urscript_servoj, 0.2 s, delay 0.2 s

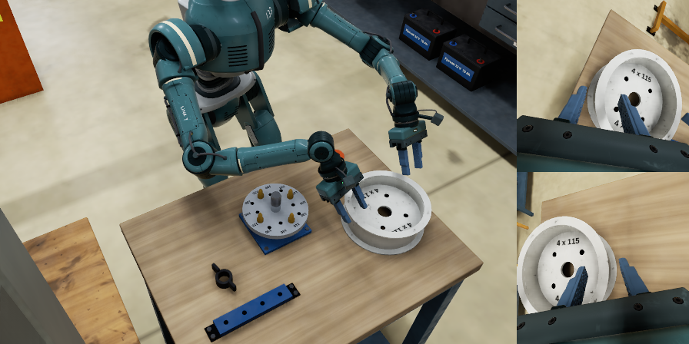R joints 62 23 -58 83 -136 76 53, 632 -99 114, 53 15 -83, -2 -98 -19, 50. L joints 63 27 -55 82 -131 74 45, 642 128 126, 53 -20 -82, -3 -98 22, 50. Torso joints 370. Base. Camera 1050 -805 1137, -50 44 -75, 66 75 0
servoj([1.0897, 0.4092, -1.0118, 1.4417, -2.3795, 1.3285, 0.9168]) # right
rq_move(138) # right
servoj([1.0921, 0.4701, -0.9610, 1.4225, -2.2918, 1.2896, 0.7869]) # left
rq_move(139) # left
set_torso([0.370])
set_base([0.000, 0.000, 0.0000])

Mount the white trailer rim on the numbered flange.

servoj([1.0861, 0.3881, -1.0194, 1.3908, -2.3881, 1.2953, 0.9003]) # right
rq_move(171) # right
servoj([1.0751, 0.4521, -0.9718, 1.3818, -2.3077, 1.2501, 0.7756]) # left
rq_move(171) # left
